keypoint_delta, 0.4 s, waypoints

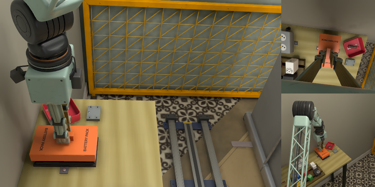R -163 625 504, 0 100 0, -3 0 100, 15. Camera 711, 4 68 73, 100 -6 0

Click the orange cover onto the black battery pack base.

R500522500499500515500500486
